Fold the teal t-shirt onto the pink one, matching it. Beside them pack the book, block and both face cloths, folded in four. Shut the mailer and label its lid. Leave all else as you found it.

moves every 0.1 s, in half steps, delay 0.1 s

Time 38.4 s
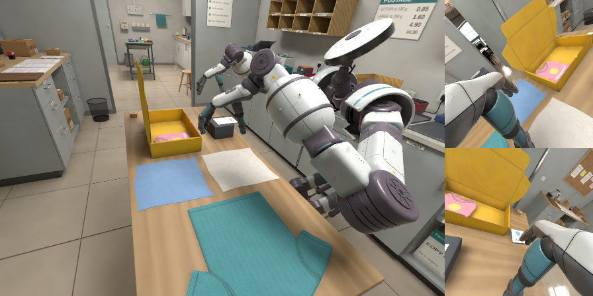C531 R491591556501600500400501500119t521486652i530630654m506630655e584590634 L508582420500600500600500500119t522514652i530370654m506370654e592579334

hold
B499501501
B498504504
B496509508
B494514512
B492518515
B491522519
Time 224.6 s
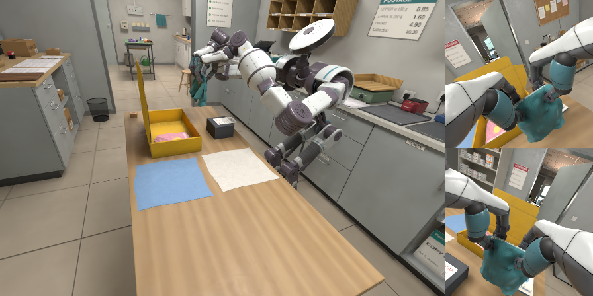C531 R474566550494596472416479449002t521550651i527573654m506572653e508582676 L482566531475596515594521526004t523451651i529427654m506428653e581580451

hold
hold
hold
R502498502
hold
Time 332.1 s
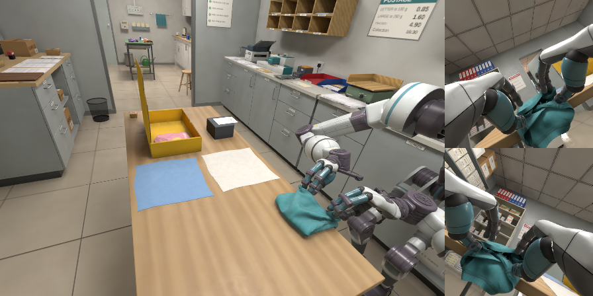C531 R589622388437556446453417469024t521536653i530581655m506581654e644642538 L601622365418556492555583512025t521464653i530420654m506419654e720623273

R518498507 L514498507t500502500i500498500m500499500
R525498511t500498500i500502500m500502500 L524498509m500498500e506500500
R531498516i500501500m500501500 L529498510t500502500i500498500e508502498
R531498516t500498500i500502500m500502500 L527498510m500498500e508504500
R525500513 L524500507t500502500i500499500e508504500
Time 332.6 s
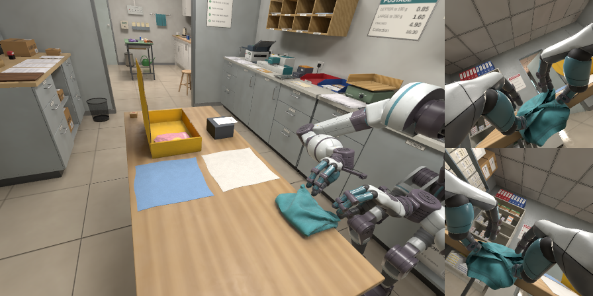C531 R595622391437556446453417469028t521534653i530582655m506582654e647641541 L606621367417556492555583512029t521467653i530417654m506417654e721624273

R516504509t500495500i500504500m500504500 L516504505t500505500i500496500m500495500e508504500
R510510507t501499500i500501500m500501500 L510510503t500502500i500498500m500498500e508506500
R506516506t501496500i500503500m500504500 L508516498t500504500i500496500m500496500e510506501
R504522506t500499500i500501500m500501500 L508522496t500501500i500498500m500499500e514506501
R502524504t500496500i500504500m500504500 L506526496t500505500i500495500m500496500e514506501
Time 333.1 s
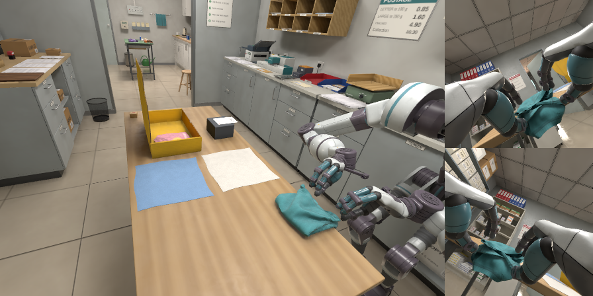C531 R598624394437556446453417469036t521530653i530586655m506587654e650641544 L610624368418556492555583513038t521471653i530413654m506413654e723625273

R500526504t500499500i500501500m500501500 L504526496t500501500i500499500m500499500e512506501
R496528502t500496500i500504500m500504500 L500526496t500504500i500496500m500496500e510506501
R494526500t500499500i500501500m500501500 L494526494t500501500i500499500m500499500e510506503
R490526497t500496500i500504500m500504500 L490528491t500505500i500496500m500496500e508506502
R488528497t500493500i500506500m500506500 L488526491t501507500i500494500m500493500e506504502
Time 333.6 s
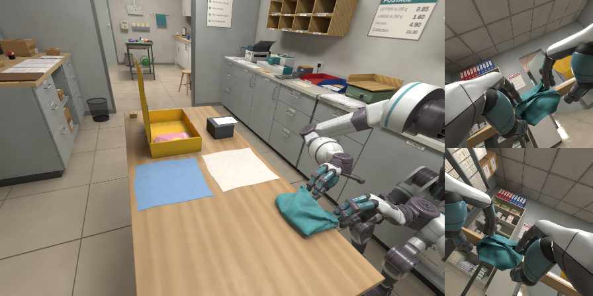C531 R597631394437556446453417469043t521526653i530590655m506590654e654643546 L610631366418556492555583513046t521475653i530409654m506409654e727627273

R492518498t500490500i500509500m500509500 L492516496t501509500i500491500m500491500e502502502
Rt500492500i500508500m500507500 L498506498
hold
Rm500502500
Lt500501500
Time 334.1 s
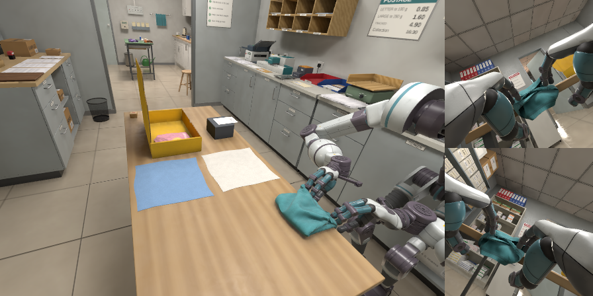C531 R596634394437556446453417469064t521516653i530600655m506600654e655644545 L609634366417556492555583513064t522484653i530400654m506400655e728628273

hold
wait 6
R500494500500500502500t500497500i500502500m500502500 L500494502500500502500t500502500i500497500m500497500
R500490500498500504500t500498500i500501500m500501500 L500488502500500506500i500499500m500498500
R500488500496500506500t500496500i500504500m500504500 L498488500498500506500t500505500i500496500m500496500
R500488500496500506500t500499500i500501500m500501500e500500500 L498490500498500506500t500501500i500499500m500499500
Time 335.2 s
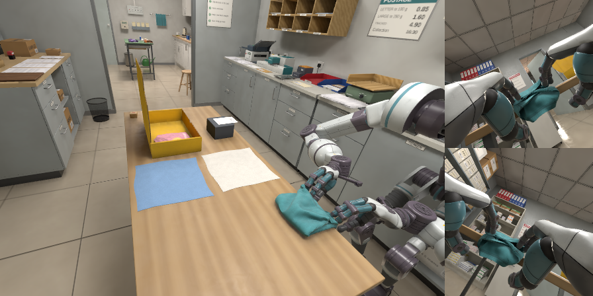C531 R596633394436555446454416470067t521514653i530602655m505602654e655644545 L609632366416554492553584512068t522486653i530398654m506398654e728628273

R498490498498500504500t500496500i500504500m500504500e498500498 L498490500500500506500t500504500i500496500m500496500
R498492498498500504500t500498500i500502500m500502500e502504496 L498490500500500506500t500501500i500499500m500499500
R498492498496500504500t500495500i500505500m500505500e504506496 L498490500t500504500i500496500m500496500
R498492500496500506500t500498500i500501500m500502500 L498492500498500504500t500501500i500499500m500499500
R496494500498500506500t500496500i500504500m500504500 L496494500498500506500t500504500i500496500m500496500
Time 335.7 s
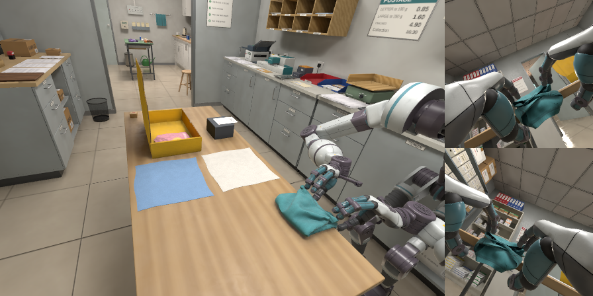C531 R596630394434550444458414473076t521510653i530606655m505606654e656645545 L608629366414550491549586512076t521490653i530394655m506394654e728628274

R494496498498500504500t500498500i499502500m500502500 L494496500500500506500t500501500i500499500m500499500
R486496493496500504500t500495500i499505500m500505500 L488496495500500506500t500504500i500496500m500496500
R478496491496500506500t500498500i500502500m500502500 L479496489498500506500t500502500i500499500m500499500
R469498486498500506500t500495500i500504500m500504500 L467498484498500506500t500505500i500496500m500496500e488494499
R463498484498500506500t500498500 L463498484500500508500t500502500i500499500m500499500e484492499
